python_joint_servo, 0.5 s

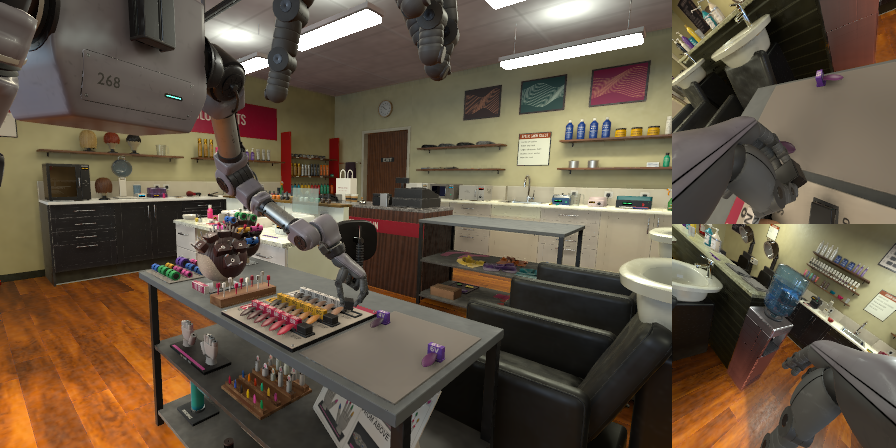R joints 39 21 114 -151 109 -166, 541 -209 504, 6 12 -99, 100 3 7, 96, tips 15 -12 123, 26 105 124, 5 106 125, -16 106 122, -40 102 103. L joints -36 39 101 14 -37 46, 270 485 81, -9 -10 -99, -91 -39 12, 21, tips 14 -29 124, 22 -65 125, 5 -65 125, -12 -42 56, -28 -40 51. Torso joints 603. Base. Camera 639 -451 431, -40 91 -13, 91 41 1
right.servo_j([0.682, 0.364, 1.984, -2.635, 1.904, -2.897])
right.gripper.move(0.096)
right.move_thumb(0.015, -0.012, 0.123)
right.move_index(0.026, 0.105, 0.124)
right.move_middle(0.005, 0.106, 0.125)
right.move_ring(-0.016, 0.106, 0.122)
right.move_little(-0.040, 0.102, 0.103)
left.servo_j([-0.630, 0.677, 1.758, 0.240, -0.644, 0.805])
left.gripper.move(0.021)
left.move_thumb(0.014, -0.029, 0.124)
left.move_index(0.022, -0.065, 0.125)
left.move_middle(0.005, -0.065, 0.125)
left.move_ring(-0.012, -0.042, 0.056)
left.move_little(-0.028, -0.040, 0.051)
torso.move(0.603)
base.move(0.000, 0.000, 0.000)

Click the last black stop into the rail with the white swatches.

left.servo_j([-0.549, 0.666, 1.653, 0.086, -0.904, 1.482])
left.gripper.move(0.006)
left.move_thumb(0.019, -0.062, 0.109)
left.move_index(0.020, -0.046, 0.118)
left.move_middle(0.005, -0.047, 0.117)
left.move_little(-0.027, -0.040, 0.051)
